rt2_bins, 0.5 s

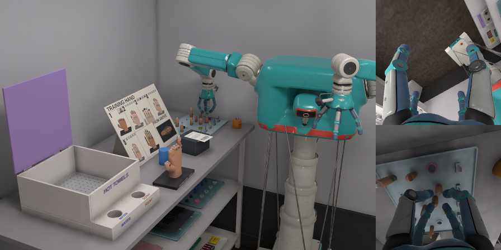R -268 -562 74, 2 -1 -100, 87 49 1, 28, tips 0 -21 123, 20 0 123, 0 20 123, -20 0 123. L 488 147 350, 0 0 -100, 0 -100 0, 126, tips 0 73 123, 73 0 123, 0 -73 123, -73 0 123. Base. Camera 2021 205 921, -87 -33 -36, -36 93 0

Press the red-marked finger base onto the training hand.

0 128 130 96 128 128 125 192 128 128 128 128 128 128 128 128 128 128 128 128 128 128 128 128 128 128 0 128 128 128 128 128 128 128 128 128 128 128 128 128 128 128
